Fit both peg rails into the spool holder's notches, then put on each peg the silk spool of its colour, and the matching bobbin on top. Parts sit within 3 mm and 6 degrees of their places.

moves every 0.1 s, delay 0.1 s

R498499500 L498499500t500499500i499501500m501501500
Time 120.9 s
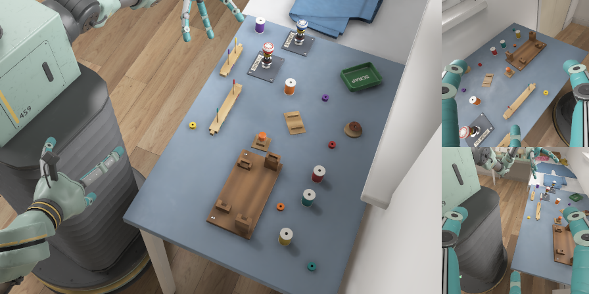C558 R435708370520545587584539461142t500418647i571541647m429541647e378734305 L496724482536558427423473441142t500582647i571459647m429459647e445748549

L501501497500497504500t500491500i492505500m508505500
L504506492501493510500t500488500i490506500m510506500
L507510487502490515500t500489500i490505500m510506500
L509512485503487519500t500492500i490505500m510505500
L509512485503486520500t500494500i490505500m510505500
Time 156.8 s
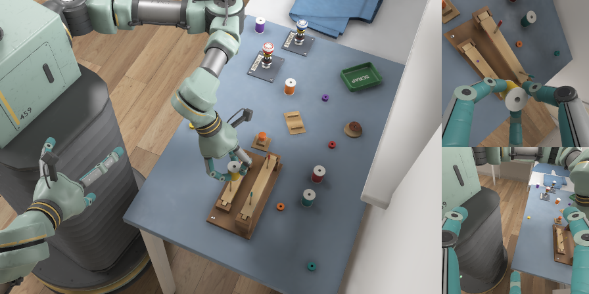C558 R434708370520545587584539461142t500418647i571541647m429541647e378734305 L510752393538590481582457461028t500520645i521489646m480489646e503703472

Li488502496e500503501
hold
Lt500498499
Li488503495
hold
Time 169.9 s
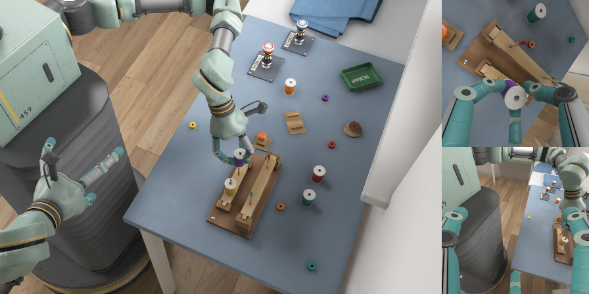C558 R435708370520545587584539461142t500418647i571541647m429541647e378734305 L514761407529591469566458438028t500520645i521488646m481489646e501707495

L499520500i487503495
L499525500
L499528500
L499529501
L499527501
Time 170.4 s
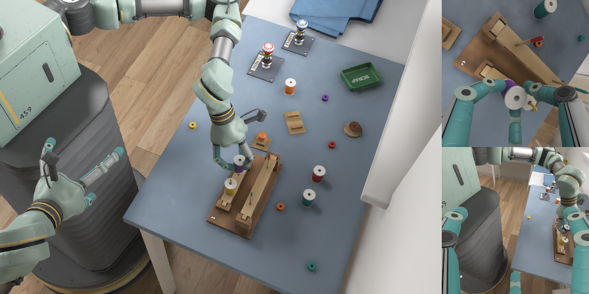C558 R435708370520545587584539461142t500418647i571541647m429541647e378734305 L514770407529591469566458438028t500520645i521488646m481489646e501712495

L498522501
L499516500
L499509500
hold
Lt501499499
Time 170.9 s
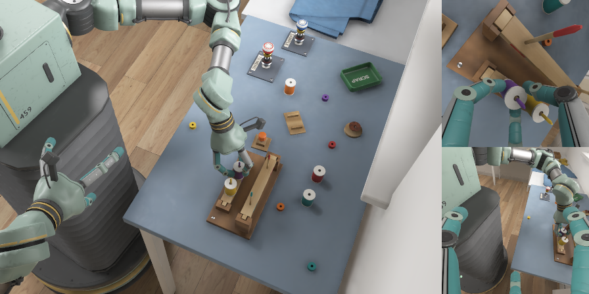C558 R435708370520545587584539461142t500418647i571541647m429541647e378734305 L514777407529591469566458438028t500520645i521488646m481489646e500717495

Li487502495m512502495
hold
Lt501498500
Lt500499500i490502497m509502497
Li497501499m503501499
L499498500t500501500i501500500m499499500
L499497500t500502500i502499500m498498500
L499495500t500504500i503498500m498498500
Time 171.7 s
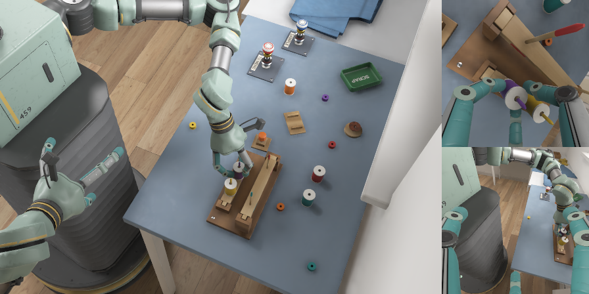C558 R434708370520545587584539461142t500418647i571541647m429541647e378734305 L514778407529591470566458438031t500521646i522488646m479489646e500717495

L499485501t500505500i503497500m497498500
L499472500t500513500i510493500m489494500
L502453500500498499500t500512501i508495501
L507440498500496498500t500510501
L519435494499493497500i503499500
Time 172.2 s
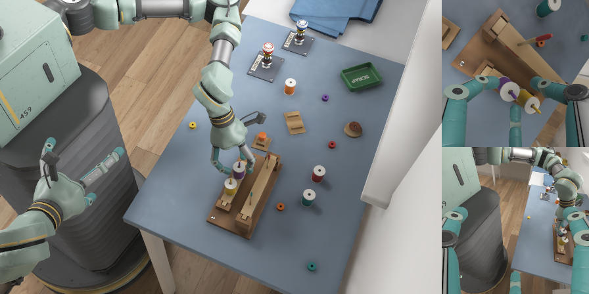C558 R435708370520545587584539461142t500418647i571541647m429541647e378734305 L515769407529591470567458439054t500535646i531482646m470483646e501714495

L532439488499491497500m498499500
L547453483498490496500
L558469479498490495500e504484470
L566486477498489495500e503494466
L569500476498489494500e503501463
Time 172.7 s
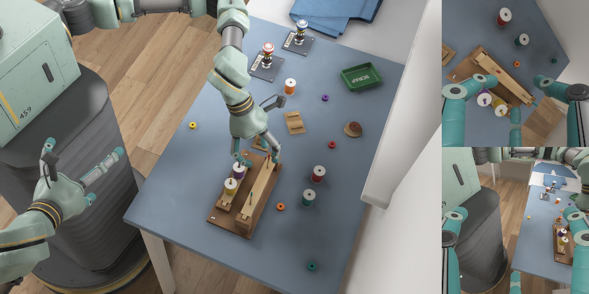C558 R435708370520545587584539461142t500418647i571541647m429541647e377734305 L533750400538588472572453449059t500537647i533482646m467481646e503702487

L567515477497489494500e502513460
L563528479497489494500
L553543483497490494500
L542555486497490494500
L527561491497492494500
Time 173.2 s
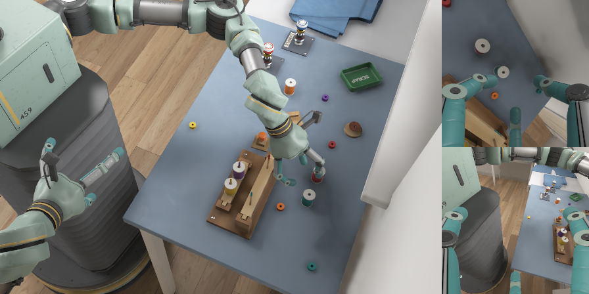C558 R435708370520545587583539461142t500418647i571541647m429541647e378734305 L555758393546585475575447460059t500537647i533482646m467481646e503706475

L515560495497493495500
L506544499
L502525500
L500509501
hold
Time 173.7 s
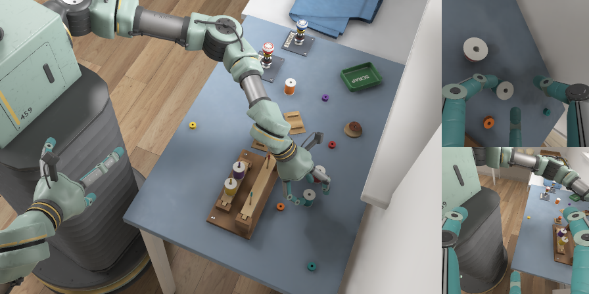C558 R435708370520545587584539461142t500418647i571541647m429541647e378734305 L561776391552582476575443467059t500537647i533482646m467481646e501719469

hold
hold
L499514501t500496500i497501500m503502500
L498527501501499500500t500488500i490505500m510505500
L498532501t500488500m510505500
L499525500t500488500i490506500m510505500
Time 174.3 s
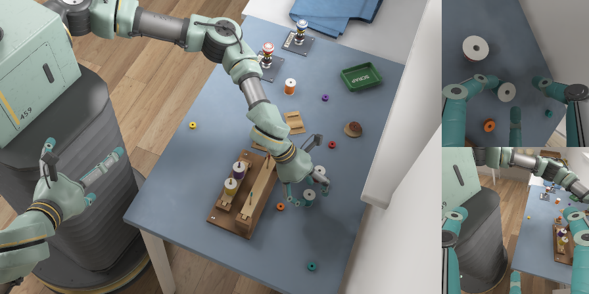C558 R434708370520545587584539461142t500418647i571541647m429541647e378734305 L561780391552582477575443467052t500533647i530483646m470483646e501721469

L499515500t500495500i490506500m510506500
L499506501t500495500i496502500m504502500
Lt500499500i499500500m501500500
L498499501t500494498i496501498m504501498
L499492501500501500500t500491496i491504496m509504496
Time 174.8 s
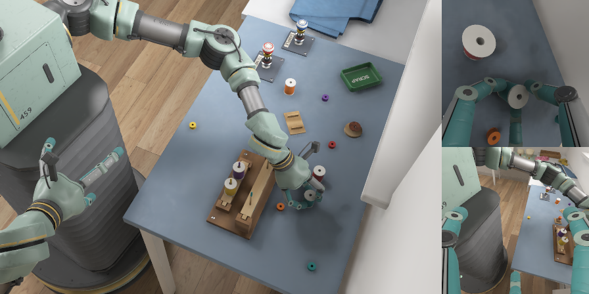C558 R434708370520545587584539461142t500418647i571541647m429541647e378734305 L561786391553582477575443467032t500523647i522488647m479488647e500725467

L499481501t500490496i489505495m511505495
L497464500501504501500t500493497i489505495
L493448499502506503500i488505495
L486438497503509504500t500496498
L477436495504510505500m511504495
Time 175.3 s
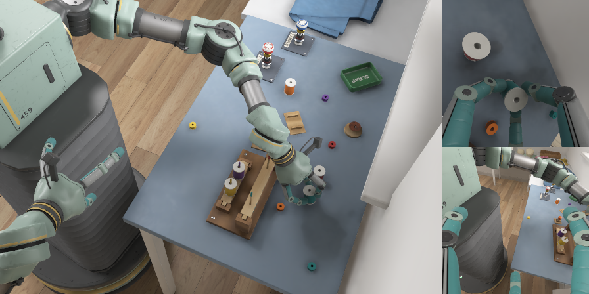C558 R435708370520545587583539461142t500418647i571541647m429541647e378734305 L560779391551583477575444464027t500519645i521489646m480489646e501720469

L466441492504512505500i488504495
L457447490504512506500
L449456488504513506500
L443463486504513506500
L439469485503512505500
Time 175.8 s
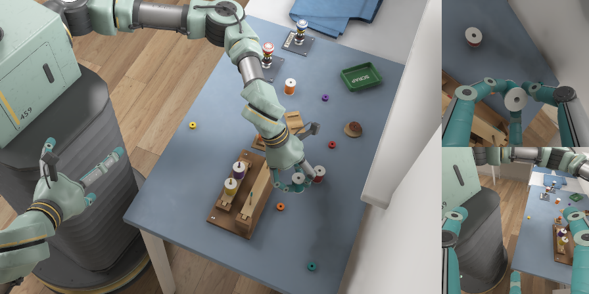C558 R434708370520545587584539461142t500418647i571541647m429541647e378734305 L548757387542587474572451451027t500519645i521489646m480489646e503706471

L438474484503512505500m511503496
L443483486502510504500
L451491488502508503500
L467498493501505502500i487503495
L482499496t500496499m512503496
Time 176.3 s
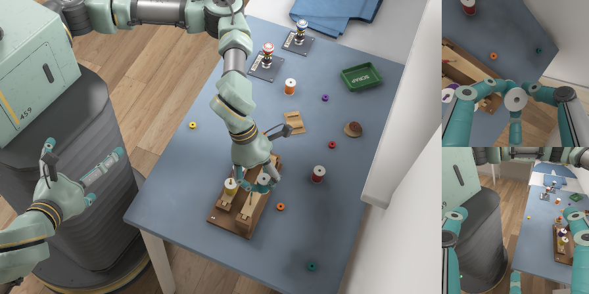C558 R434708370520545587584539461142t500418647i571541647m429541647e378734305 L526748381533590472566457439027t500519645i521489646m480489646e503699469

L493499499500501501500
Lt500497499
hold
Lm513503495
L499499501
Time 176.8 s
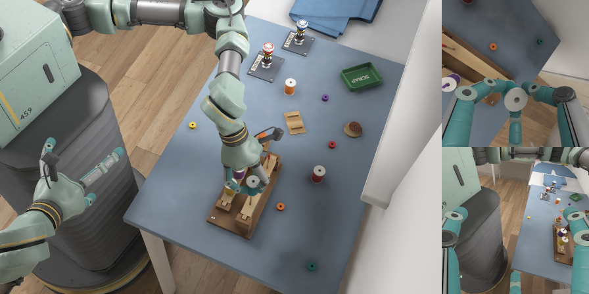C558 R434708370520545587584539461142t500418647i571541647m429541647e378734305 L521749380531591471566458437028t500519645i520488646m480489646e503699468

L499502501501500501500
L499505501501500502500i488503495
L499508501
L499510501501500502500
L499511501i487503495m513503495
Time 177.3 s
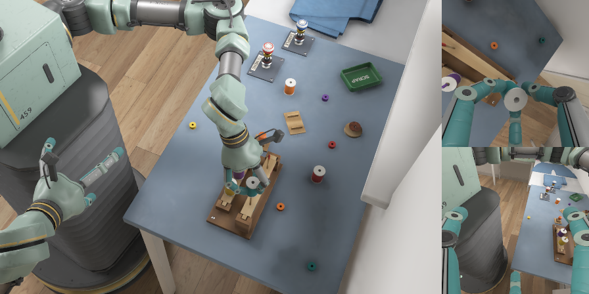C558 R434708370520545587584539461142t500418647i571541647m429541647e378734305 L521750380529592472566460437028t500519645i521488646m480488646e503700467

L499512501t500498499
L499516501
L499520501
L499525501
L499528501
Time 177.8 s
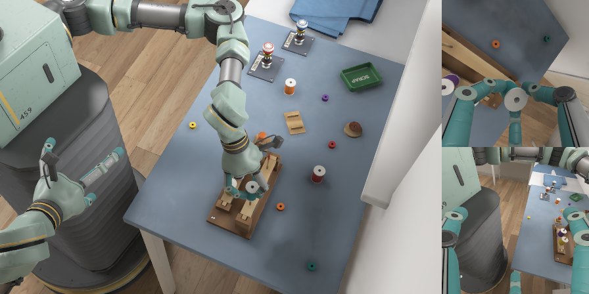C558 R434708370520545587584539461142t500418647i571541647m429541647e378734305 L521757380528592473567461437028t500519645i521488646m480488646e503703467

L499528501
L499527501
L499522501m513502495
L499517501
Lt500498500
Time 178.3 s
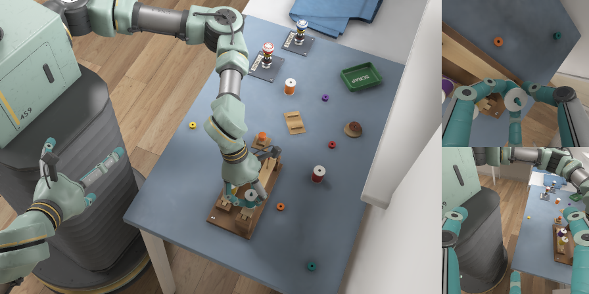C558 R434708370520545587584539461142t500418647i571541647m429541647e378734305 L521768380528592473567461436028t500519645i521488646m480488646e502710467

hold
Li487502495
L499499501
hold
hold
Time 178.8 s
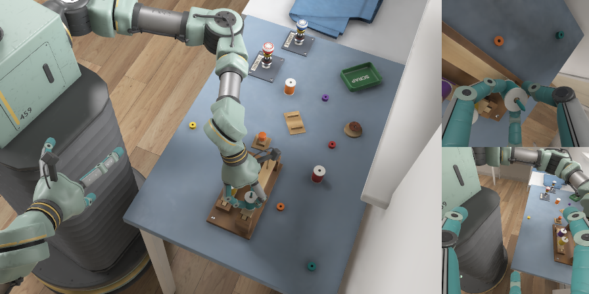C558 R434708370520545587584539461142t500418647i571541647m429541647e378734305 L521769380528592473567461436028t500519646i521488646m480488646e502711467

Lt500499500i493501498m506501498
L500498501t500501500i499500500m501500500
L500497501t500502500i501499500m499499500
L500494501t500503500i502498500m498499500
L499485501t500504500i503498500m497498500
L500473501t500510500i507496500m493496500
L502456502499498498500t500515500i511494500m489494500
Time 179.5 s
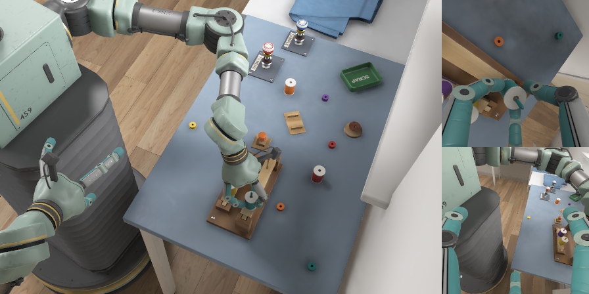C558 R435708370520545587584539461142t500418647i571541647m429541647e378734305 L521767380528592473567461437035t500523646i524487646m477486646e502711467

L506444505499496497500t500513500i508495500m491495500
L519445513498493496500
L534456522498491496500
L547480530498490496500
L555501534497489495500
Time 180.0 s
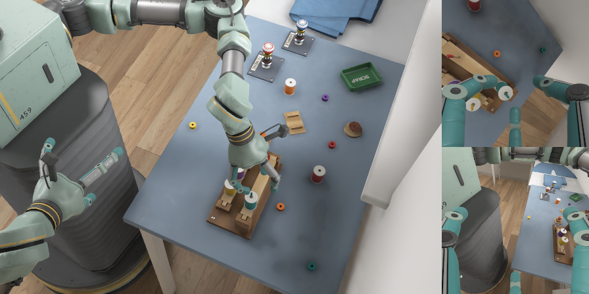C558 R434708370520544587584539461142t500418647i571541647m429541647e378734305 L528749384534590473569457442059t500537646i532481646m467481646e503700469

L556519535497489495500
L556529535496489494500
L555534535496489494500
L554537534496489494500
L553539534496490494500
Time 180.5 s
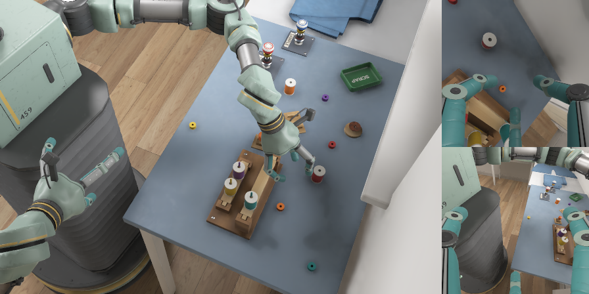C558 R435708370520545587583539461142t500418647i571541647m429541647e378734305 L550757397543587475574450455059t500537646i532481646m467481646e503705479

L550541532496491494500
L543543528496492495500
L534542522497493496500
L521531514
hold
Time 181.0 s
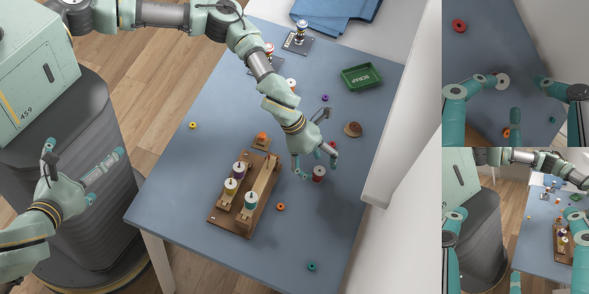C558 R435708370520545587583539461142t500418647i571541647m429541647e378734305 L568775409551582477575443466059t500537646i532481646m467481646e502718483

hold
L500500501
hold
hold
L499513500t500496500i497502500m503502500
L498526500t500489500i490506500m510506500
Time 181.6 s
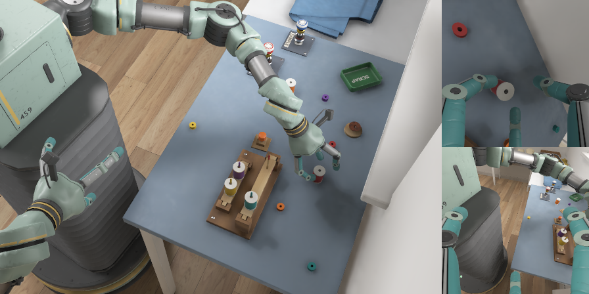C558 R435708370520545587584539461142t500418647i571541647m429541647e378734305 L570777409552582477575443467058t500537646i532481646m467481646e502720483

L498531501t500489500m510506500
L498525501t500489500i490506500m510506500
L499514501t500490500i490506500m510506500
Lt500497499i496502498m504503498
Lt500496498i493504497m507504497
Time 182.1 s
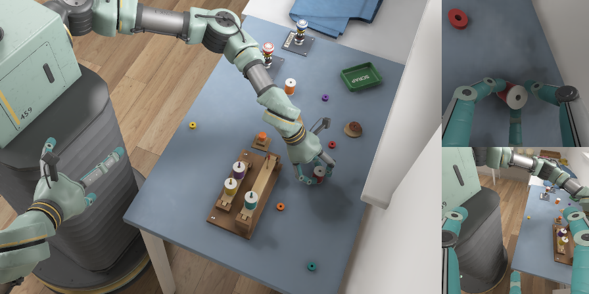C558 R435708370520545587584539461142t500418647i571541647m429541647e378734305 L569786409552582477575443467031t500523647i521489647m479489647e501725481

L499500501t500493497i490504495m510505495
L499491501t500493497m510504496
L498479501
L493461500501502502500m510503496
L487445500502504503500t500497499
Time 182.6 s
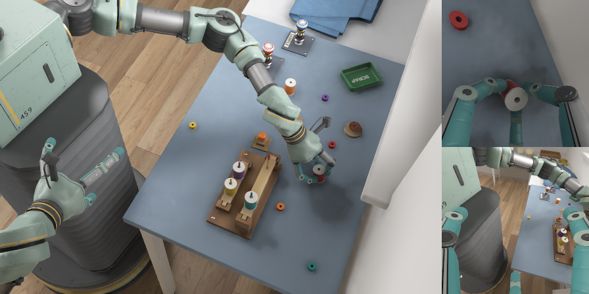C558 R435708370520545587583539461142t500418647i571541647m429541647e378734305 L569784409552582477575443467028t500520645i520490646m479490646e501724482

L475437499503506505500i490503496
L464437498504507506500
L453443498504507507500
L446449497504507507500m510502496
L441454497504507507500
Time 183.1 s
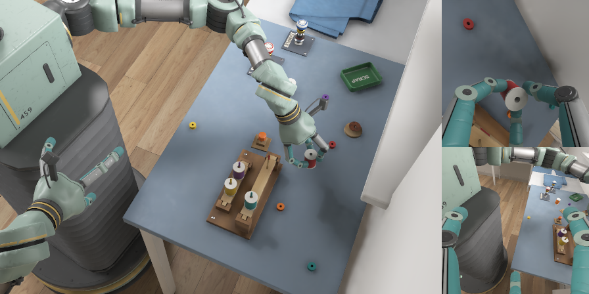C558 R434708370520545587584539461142t500418647i571541647m429541647e378734305 L558762408545586476576449459028t500520645i520490646m479490646e502711486

L439458497503507507500
L442468497503507506500i489502496
L449479498m511502496
L465489499502503503500
hold
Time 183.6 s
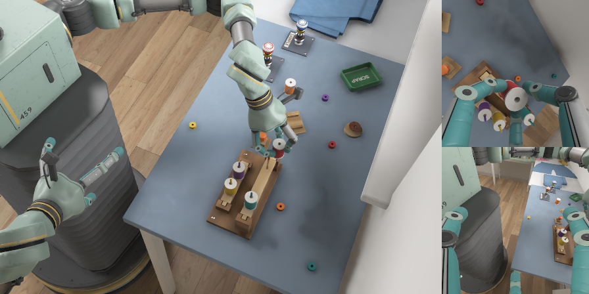C558 R434708370520545587584539461142t500418647i571541647m429541647e378734305 L537749407536590476575457451028t500520645i520489646m480489646e502701490

L492497500
Lt500498499
hold
hold
L498502500498500502500
L498505500496500503500
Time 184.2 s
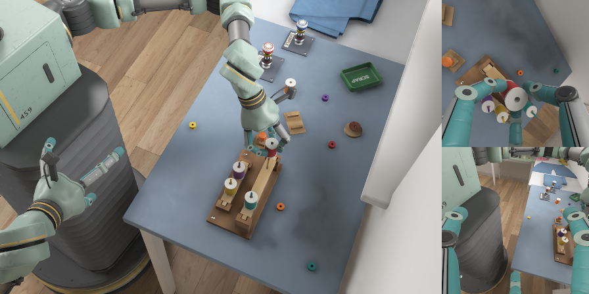C558 R435708370520545587584539461142t500418647i571541647m429541647e378734305 L534748407535591477575458450028t500520645i520489646m480489646e502700490

L498509500
L498510501i488502496
L498510501
L499512501
L499516501i489502496
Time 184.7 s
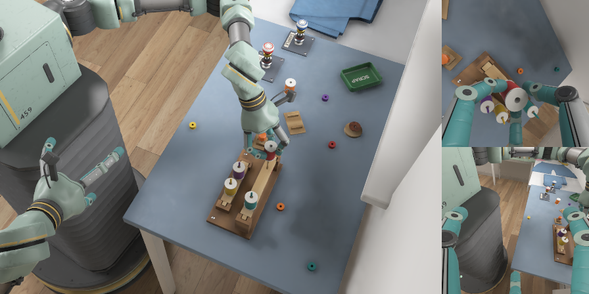C558 R434708370520545587584539461142t500418647i571541647m429541647e378734305 L533752407533591473576458451028t500520645i520490645m479490645e502703492

L499524501i489501496m511501496
L500528500t500499500i489501496m512501496
L499529500
L499529500m511503496
L499528500i490502497
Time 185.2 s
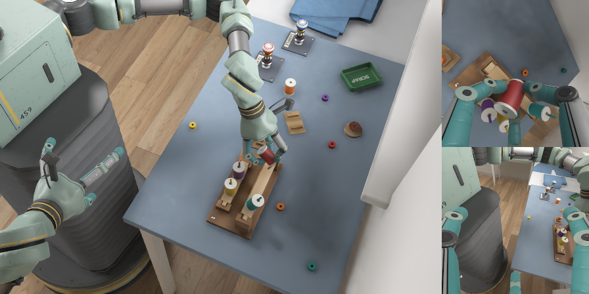C558 R434708370520545587584539461142t500418647i571541647m429541647e378734305 L533761407533591474577458451029t500521645i519489645m480486646e502708492

L501525501
L503520501
hold
L504507502
hold
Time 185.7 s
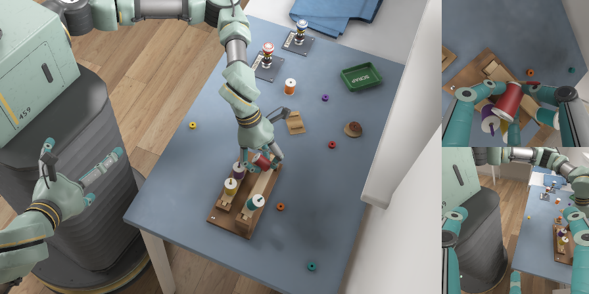C558 R434708370520545587584539461142t500418647i571541647m429541647e378734305 L532768406533591473576458451030t500519644i518486645m478484647e502712491

Lm514509493
Lm513508494
hold
L504501503
L504495503
L504487503
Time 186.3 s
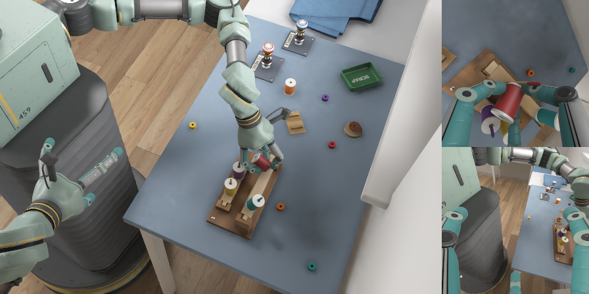C558 R434708370520544587584539461142t500418647i571541647m429541647e378734305 L532768406533591473576458451029t500519644i518486645m478485646e502713491

L504475503e501484500
L504464502e502476498
L503460502e501476500
Re500501500 L501465503m514507494
L500474502t500501500i493501497m512506495
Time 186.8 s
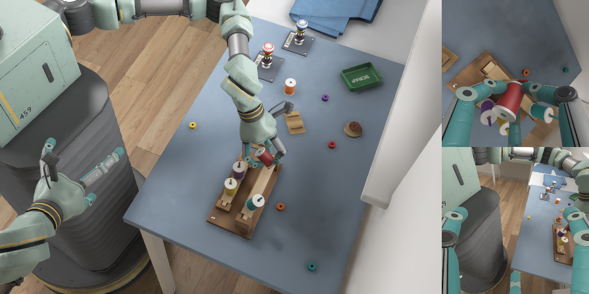C558 R435708370520545587583539461142t500418647i571541647m429541647e377733305 L533759407533591474576458451029t500521645i519488646m479487646e502706492

Lm511505496
Lt500499500i492500497
Li491501497m512505495
Lt500498499
Li490502496
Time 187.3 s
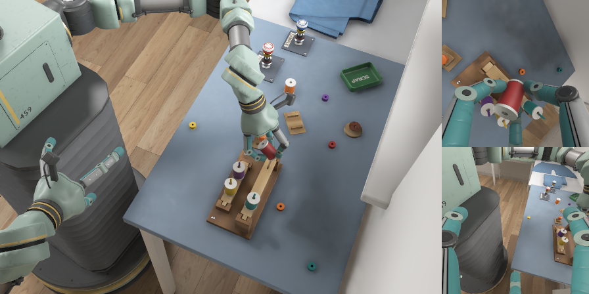C558 R435708370520545587583539461142t500418647i571541647m429541647e378734305 L533754407533591474577458451029t500522646i520488646m480489645e502705492

L499498501501500501500m511503496
L500498500504500507500i490503496
L501497500508500514500
L501497499511500520500m511502496
L501496498512500522500i489503496
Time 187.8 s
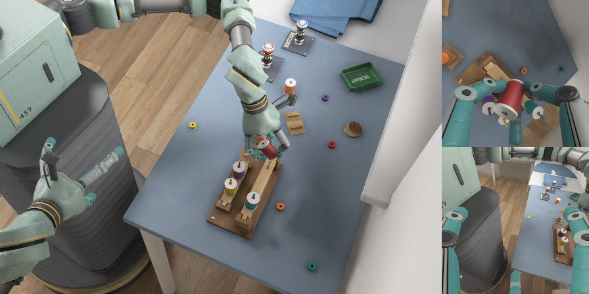C558 R434708370520545587584539461142t500418647i571541647m429541647e378734305 L533754407528593477579464450029t500522645i520488646m481490645e502703490

L501495498513500523500t500497500
L501495498513500523500t500497499
L502495499513500523500
L502496499513500523500
L501496499512500522500i488504495
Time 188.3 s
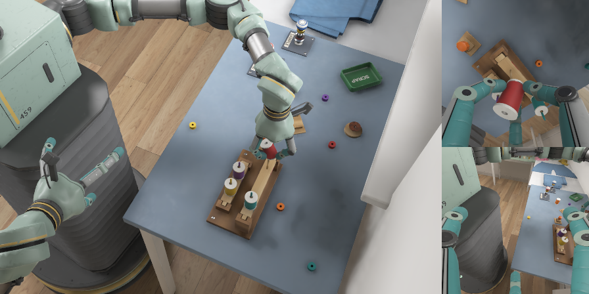C558 R435708370520545587584539461142t500418647i571541647m429541647e378734305 L534754407495600495585502447028t500521645i520488646m481489645e503696470

L501497499511500520500
L501497499510500518500m511502496
L500497500508500514500
L500497500506500510500
L498496500503500506500e474518433
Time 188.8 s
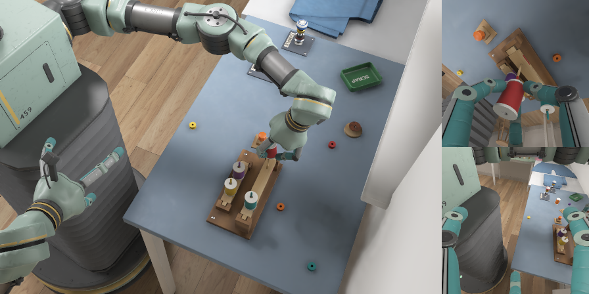C558 R435708370520545587584539461142t500418647i571541647m429541647e378734305 L534753406470595509580531449028t500521645i520488646m481489645e497695446

Le478517450
hold
hold
L496498504m510501496
hold
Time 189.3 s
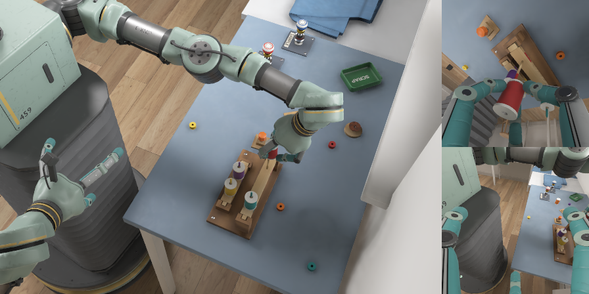C558 R434708370520545587584539461142t500418647i571541647m429541647e378734305 L534753406466593511579535450028t500521645i520488646m481489645e492699434

Lm510501497
hold
hold
hold
L496499504500494500500e503500505
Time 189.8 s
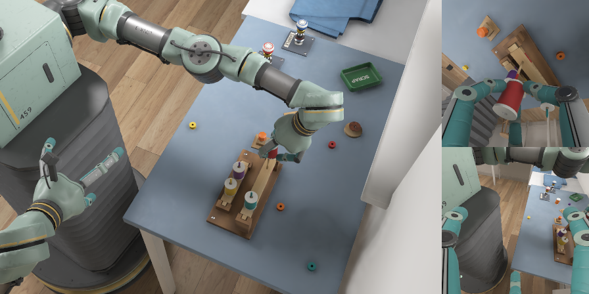C558 R434708370520545587584539461142t500418647i571541647m429541647e378734305 L534753406466593511579535450029t500521645i520488646m481488645e492699434

L496499505501488501500e506499511
L496499505501483501500e507499513
L495499505501481502500e508499516
L495499504501480502500e508500518
L495498505501480502500
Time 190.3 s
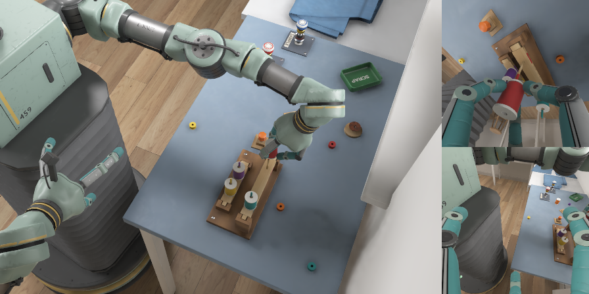C558 R434708370520545587584539461142t500418647i571541647m429541647e377734305 L534753406463593506586537464029t500521645i520488646m481488645e495698439

L495498505501480502500
L495498505501480502500
L496499505500480502500
L496499504500480502500
L496499504500479502500
